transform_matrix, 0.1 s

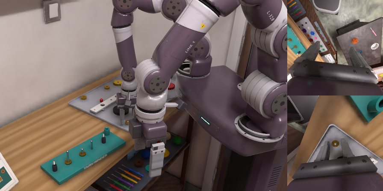R 268 -300 24, 0 0 -100, 98 -18 0, 38. L 378 168 233, 0 0 -100, 0 100 0, 94. Base. Camera 623 717 743, -33 -81 -48, -93 36 5
right matrix: 0.177 0.984 0.002 0.268 0.984 -0.177 -0.001 -0.300 -0.001 0.002 -1.000 0.024; gripper: 0.038
left matrix: -1.000 0.000 -0.002 0.378 0.000 1.000 0.001 0.168 0.002 0.001 -1.000 0.233; gripper: 0.094
base: 0.000 0.000 0.000

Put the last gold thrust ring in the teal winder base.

right matrix: 0.177 0.984 0.002 0.268 0.984 -0.177 -0.001 -0.301 0.000 0.002 -1.000 0.024; gripper: 0.000
left matrix: -1.000 0.000 -0.001 0.378 0.000 1.000 0.001 0.168 0.001 0.001 -1.000 0.233
